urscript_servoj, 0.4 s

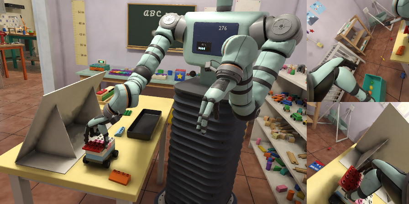R joints 47 8 -29 63 32 -122 141, 572 -164 86, 5 2 -100, 38 -93 0, 39, tips 12 5 105, 12 77 107, 5 38 53. L joints 28 -6 2 122 41 -136 52, 471 173 243, 0 0 -100, -100 0 0, 81, tips 13 10 103, 18 -89 104, 3 -90 105. Torso joints 277. Base. Camera 938 341 457, -75 -57 -33, -61 79 5
servoj([0.8185, 0.1435, -0.4988, 1.1058, 0.5627, -2.1248, 2.4598]) # right
rq_move(130) # right
set_thumb([0.012, 0.005, 0.105]) # right
set_index([0.012, 0.077, 0.107]) # right
set_middle([0.005, 0.038, 0.053]) # right
servoj([0.4934, -0.1078, 0.0352, 2.1380, 0.7209, -2.3757, 0.9070]) # left
rq_move(0) # left
set_thumb([0.013, 0.010, 0.103]) # left
set_index([0.018, -0.089, 0.104]) # left
set_middle([0.003, -0.090, 0.105]) # left
set_torso([0.277])
set_base([0.000, 0.000, 0.0000])

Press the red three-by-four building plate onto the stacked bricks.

servoj([0.8173, 0.1445, -0.5062, 1.0948, 0.5574, -2.1076, 2.4567]) # right
rq_move(178) # right
set_thumb([0.013, 0.013, 0.105]) # right
set_index([0.013, 0.069, 0.107]) # right
set_middle([0.005, 0.037, 0.053]) # right
servoj([0.4939, -0.1075, 0.0350, 2.1369, 0.7206, -2.3751, 0.9071]) # left
set_base([0.000, 0.000, 0.0003])
